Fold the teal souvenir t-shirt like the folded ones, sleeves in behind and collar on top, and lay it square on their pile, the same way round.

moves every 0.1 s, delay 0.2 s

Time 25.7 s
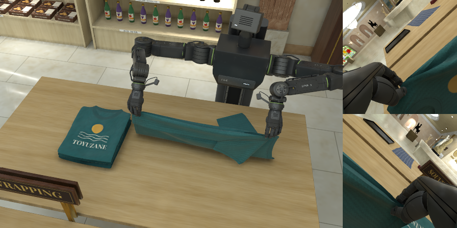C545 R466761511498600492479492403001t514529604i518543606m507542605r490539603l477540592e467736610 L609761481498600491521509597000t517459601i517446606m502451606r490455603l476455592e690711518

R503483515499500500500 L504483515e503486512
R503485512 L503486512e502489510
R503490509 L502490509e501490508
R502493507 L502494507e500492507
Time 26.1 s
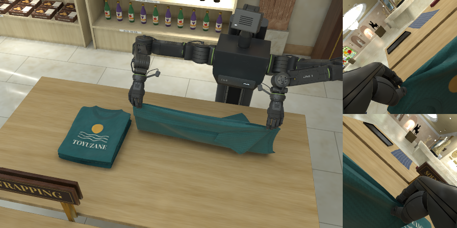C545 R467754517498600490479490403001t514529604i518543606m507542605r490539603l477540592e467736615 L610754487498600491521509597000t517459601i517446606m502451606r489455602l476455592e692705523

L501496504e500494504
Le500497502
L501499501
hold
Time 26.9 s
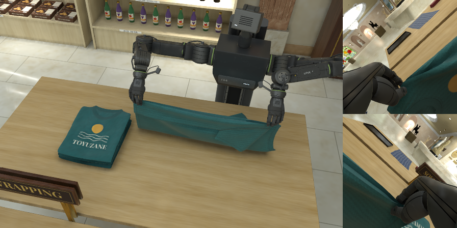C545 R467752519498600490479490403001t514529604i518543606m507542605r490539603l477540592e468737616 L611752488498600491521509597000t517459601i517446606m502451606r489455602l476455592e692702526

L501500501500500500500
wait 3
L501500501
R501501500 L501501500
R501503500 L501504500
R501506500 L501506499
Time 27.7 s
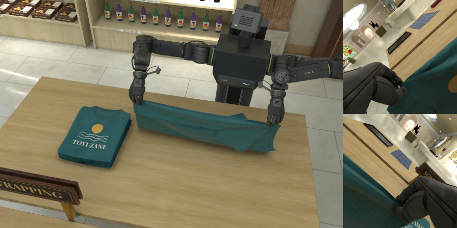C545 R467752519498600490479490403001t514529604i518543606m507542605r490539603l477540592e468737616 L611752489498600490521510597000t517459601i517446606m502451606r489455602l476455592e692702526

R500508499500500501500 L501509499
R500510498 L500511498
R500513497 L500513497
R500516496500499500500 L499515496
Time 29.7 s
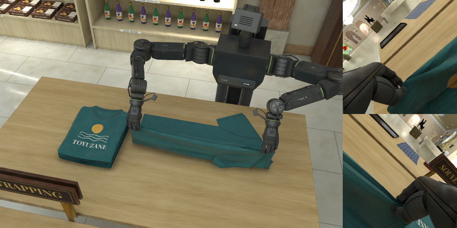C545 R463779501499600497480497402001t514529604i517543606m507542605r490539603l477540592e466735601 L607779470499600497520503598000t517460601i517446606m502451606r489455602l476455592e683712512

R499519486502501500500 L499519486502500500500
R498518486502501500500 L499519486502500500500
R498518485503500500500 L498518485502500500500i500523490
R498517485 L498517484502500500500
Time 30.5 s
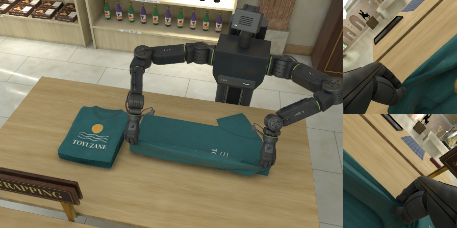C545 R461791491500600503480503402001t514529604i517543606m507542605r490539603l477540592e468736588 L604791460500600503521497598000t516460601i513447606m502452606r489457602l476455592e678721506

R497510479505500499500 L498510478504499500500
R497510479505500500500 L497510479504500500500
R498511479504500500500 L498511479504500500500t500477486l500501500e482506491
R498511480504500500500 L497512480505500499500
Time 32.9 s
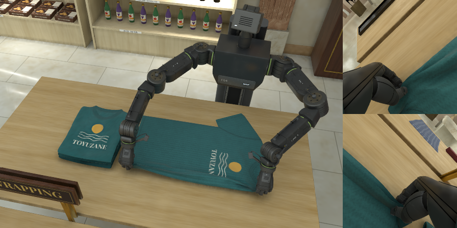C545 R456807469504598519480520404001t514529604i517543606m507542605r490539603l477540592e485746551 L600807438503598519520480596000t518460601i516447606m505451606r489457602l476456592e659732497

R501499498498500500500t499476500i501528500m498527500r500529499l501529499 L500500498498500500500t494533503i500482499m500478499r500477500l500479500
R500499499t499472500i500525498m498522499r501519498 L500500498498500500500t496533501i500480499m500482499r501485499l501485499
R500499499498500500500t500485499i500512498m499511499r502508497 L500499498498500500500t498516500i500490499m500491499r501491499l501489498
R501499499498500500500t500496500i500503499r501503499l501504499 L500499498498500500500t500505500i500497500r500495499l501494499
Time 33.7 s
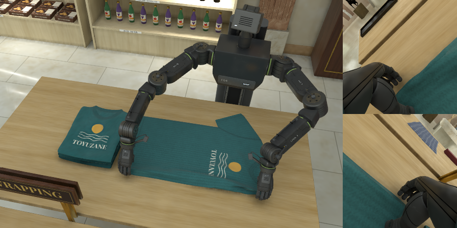C545 R456807467503599517480517404053t513506605i518572605m503571605r489572602l476573592e487747550 L599807436503599516520483597053t513494605i517428605m503428605r490429602l476427592e658732497

R501499498498500500500 L500500498498500500500
R501499498498500500500 L500500498498500500500
R501499498498500500500 L500499497
R501499498498500500500 L500499497498501500500
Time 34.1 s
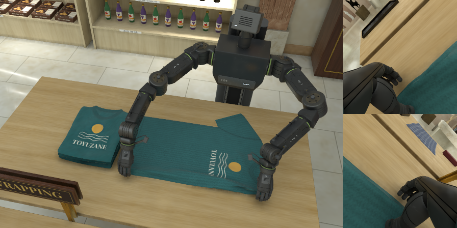C545 R456807465503599515480515403052t513507605i518572605m503572605r489572602l477574592e488747549 L599807435503599514520485597052t513493605i517428605m503428605r489428602l477426592e658733497

R501498498498500501500 L500499497
R501498499498500501500 L500499498498500501500
R501498498498500501500 L500499498498500501500
R501496497496500500500 L500497496496500501500
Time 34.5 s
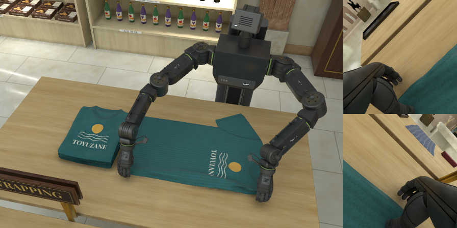C545 R455807464503599513480513403052t513507605i518572605m503572605r489572602l477574592e489748548 L599807433503599512521487597052t513493605i517428605m503428605r489428602l477426592e657733497

R501494495495500500500 L500494495495500501500e496496499
R500490495494500501500 L500490493494500501500
R500486494494500501500 L499486493494500501500
R500481495494500501500 L499482494494500501500
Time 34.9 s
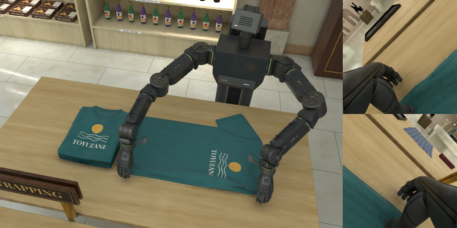C545 R455806462502600509480509403052t513507605i518572605m503572605r489572602l477574592e489748548 L599806432502600509521491597052t513493605i517428605m503428605r489428602l477426592e657733497

R501477497494500501500 L500478496494500501500
R501471501494500501500e486482514 L501472501494500501500
R502466507494500501500e479479519 L501466506494500501500
R503460514495500501500 L502461513495500501500
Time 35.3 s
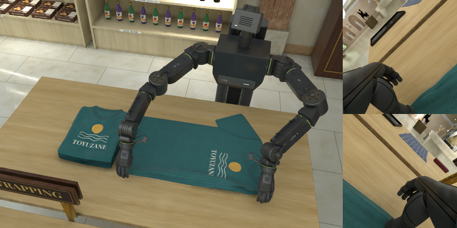C545 R454801459501600502480502402052t513507605i518572605m503572605r489572602l477574592e487746549 L598801429501600502521498598052t513493605i517428605m503428605r489428602l477426592e658730497

R504458520496500501500 L503459518496500501500
R505460523497500500500 L504460521497500500500e517477511
R505465523497500500500 L504465522498500500500e515480510
R504474520 L504474519e512484509
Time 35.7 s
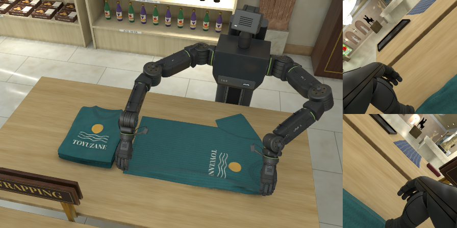C545 R455789462499600496480496402052t513507605i518572605m503572605r489572602l477574592e480738559 L598789432499600496521504598052t513493605i517428605m503428605r489428602l477426592e663724500

R503482515 L503482515499500500500
R502490509 L502490509
R502495504
hold
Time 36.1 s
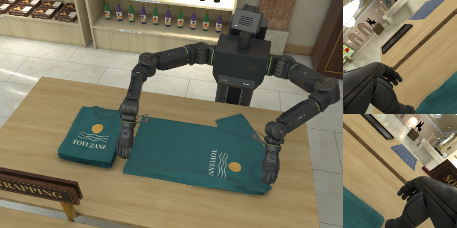C545 R456779469498600493479493402052t513507605i518572605m503572605r489572602l477574592e474733568 L600779438499600493521507598052t513493605i517428605m503428605r489428602l477426592e668718503

hold
hold
B496500500
B483500500
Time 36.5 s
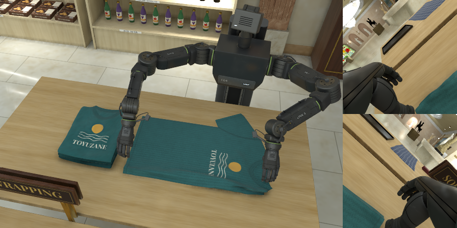C545 R457778469499600494480493402052t513507605i518572605m503572605r489572602l477574592e474732569 L600778439499600493521507598052t513493605i517428605m503428605r489428602l477426592e669717503

B467500500
B456500500
B454500500
B462500500
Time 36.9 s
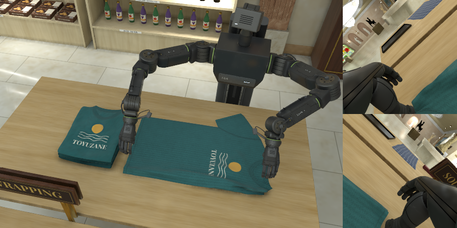C545 R459779478499600494480494402052t513507605i518572605m503572605r489572602l477574592e476732576 L602779447499600494521506598052t513493605i517428605m503428605r489428602l477426592e671717510

B478500500
hold
hold
hold
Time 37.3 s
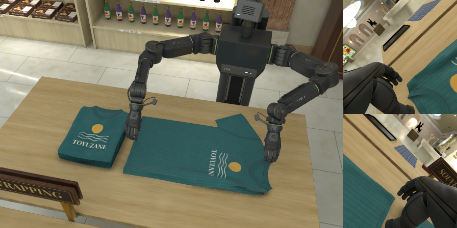C545 R463777493499600493480493402052t513507605i518572605m503572605r489572602l477574592e481733590 L607777462499600492521508598052t513493605i517428605m503428605r489428602l477426592e675717525

hold
hold
hold
hold
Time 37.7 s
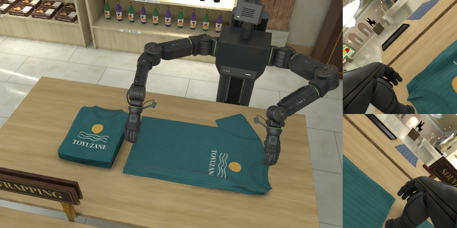C545 R463778491499600494480494402052t513507605i518572605m503572605r489572602l477574592e480732590 L606778460499600493521507598052t513493605i517428605m503428605r489428602l477426592e675717525

hold
hold
L501499502
hold
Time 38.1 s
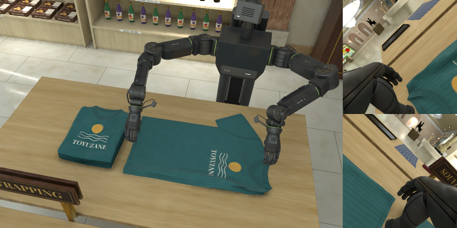C545 R463778491499600494480494402052t513507605i518572605m503572605r489572602l477574592e480732591 L606778460499600493521507598052t513493605i517428605m503428605r489428602l477426592e675717525

hold
R501499501
R501500502 L501500502
R502501505 L501501505
R502503511 L502503511
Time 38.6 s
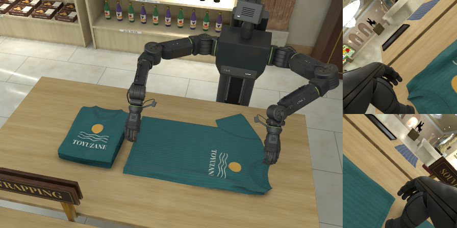C545 R463778491499600494480494402052t513507605i518572605m503572605r489572602l477574592e480732591 L606778461499600493521507598052t513493605i517428605m503428605r489428602l477426592e675717525

R503506518501500500500 L503507518501500500500
R503509524 L503510525
R504511529 L503512529502500500500
R504513531502500500500 L504513532
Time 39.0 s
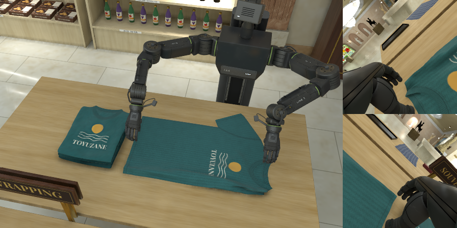C545 R463780495499600494479494402052t513507605i518572605m503572605r489572602l477574592e479733594 L607780464499600493521507598052t513493605i517428605m503428605r489428602l477426592e677717525

R504513532 L504513533502500500500e509501504
R504513532502500499500 L504514533502500500500
R504514532 L504514532502500500500
R504514532502500499500 L504514532502500500500
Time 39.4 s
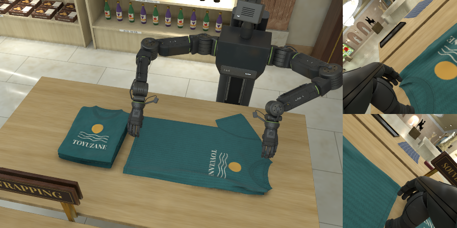C545 R465784505498600496479495402052t513507605i518572605m503572605r489572602l477574592e476734603 L608784475499600495521505598052t513493605i517428605m503428605r489428602l477426592e681718527

R504514532 L504514532502500500500
R504513532502500500500 L504514533502500500500
R504513532 L504514533502500500500e505503502
R504512531502500500500 L504513532502500500500
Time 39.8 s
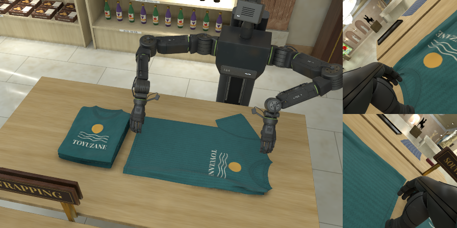C545 R466789515499600497479497402052t513507605i518572605m503572605r489572602l477574592e473736613 L610789485500600497521503598052t513493605i517428605m503428605r489428602l477426592e684719528

R504512529 L503512530502500500500
R504510525 L503510525502500500500
R503507518501500499500 L502508519
R502504511 L502505512
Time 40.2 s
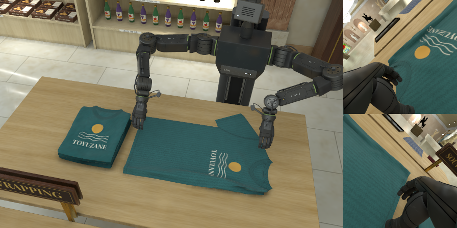C545 R468794525499600499479499402052t513507605i518572605m503572605r489572602l477574592e473738622 L611793496500600499521501598052t513493605i517428605m503428605r489428602l477426592e687721529

hold
hold
L501500501
R501499501
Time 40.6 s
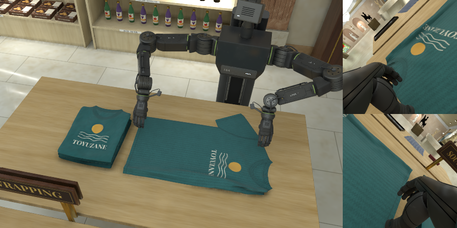C545 R468795529500600500479500402052t513507605i518572605m503572605r489572602l477574592e473739626 L612795499500600500521500598052t513493605i517428605m503428605r489428602l477426592e687722529

hold
L501500501
R501502501 L501503501
R501506501 L501506501
R501511501 L502511501
R501515501 L502515501
R501517501501499501500 L502518501
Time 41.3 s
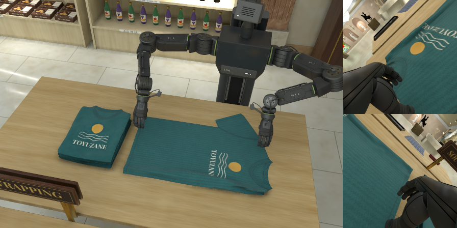C545 R468797529500600499479500402052t513507605i518572605m503572605r489572602l477574592e473739626 L612797500500600500521500598052t513493605i517428605m503428605r489428602l477426592e687723529

R501518501 L502519500
R501518501 L502519500500500500500e501518497
R501518501500500500500e499502494 L502518500
R501515501e500500495 L502515501
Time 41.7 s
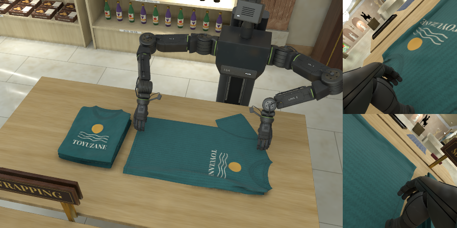C545 R468803529500600500480500402052t513507605i518572605m503572605r489572602l477574592e473740625 L612803499500600500521500598052t513493605i517428605m503428605r489428602l477426592e687726527

R501511501 L502512501500500500500
hold
L501503501
R501500501
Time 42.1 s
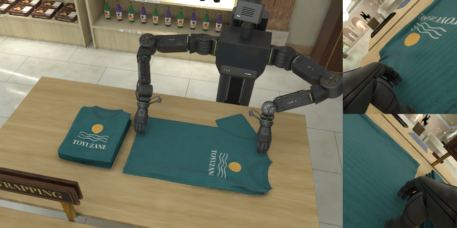C545 R468808529500600500480500402052t513507605i518572605m503572605r489572602l477574592e473741624 L613808499500600500521500598052t513493605i517428605m503428605r489428602l477426592e686731527

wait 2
R501500501 L501501501
R500501501 L501502501
L501503501
L501503501
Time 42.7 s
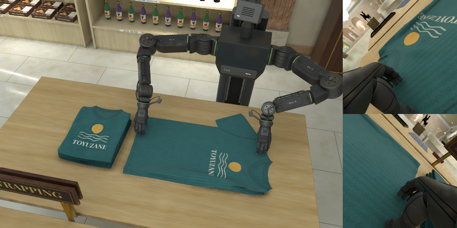C545 R469808529500600500480500402052t513507605i518572605m503572605r489572602l477574592e473741623 L613808500500600500521500598052t513493605i517428605m503428605r489428602l477426592e686731526

R501500501 L501503500
R501501501 L501503500
L501503500
R501501500 L501503501
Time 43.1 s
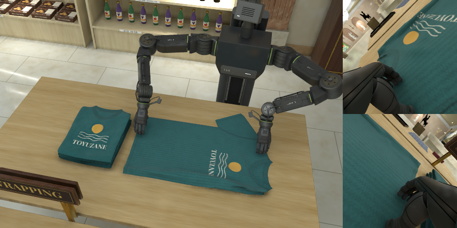C545 R468809529500600500480500402052t513507605i518572605m503572605r489572602l477574592e473741623 L613810500500600500521500598052t513493605i517428605m503428605r489428602l477426592e686732526

R501501500 L501504501
R501501500 L501503501m500500501
R501501500
R501501500
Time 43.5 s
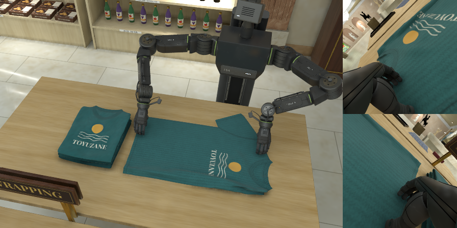C545 R468809529500600500480500402052t513507605i518572605m503572605r489572602l477574592e473741623 L613810500500600500521500598052t513493605i517428605m503428605r489428602l477426592e686732526

R501502501
hold
Li501500500
hold
